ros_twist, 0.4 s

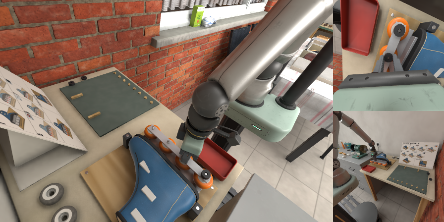R 485 6 96, 0 0 -100, 91 41 0, 24. Base. Camera 761 103 526, -59 -43 -69, -69 71 14

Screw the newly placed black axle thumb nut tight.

twist: {linear: {x: 0.000, y: 0.000, z: 0.000}, angular: {x: 0.00, y: 0.00, z: -0.06}}
gripper: {position: 0.015}
cmd_vel: {linear: {x: 0.000, y: 0.000}, angular: {z: 0.000}}
